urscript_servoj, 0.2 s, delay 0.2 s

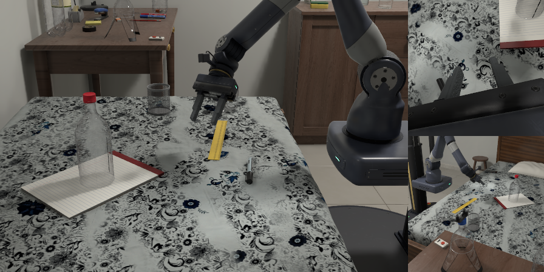R joints 13 37 98 64 52 -121, 535 52 143, 34 64 -69, 89 -46 1, 50. Torso joints 276. Camera 548 1234 591, -1 -92 -39, -100 1 0
servoj([0.2256, 0.6507, 1.7169, 1.1114, 0.9019, -2.1149])
rq_move(140)
set_torso([0.276])

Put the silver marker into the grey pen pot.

servoj([0.2344, 0.5784, 1.8296, 0.7814, 0.8678, -2.0770])
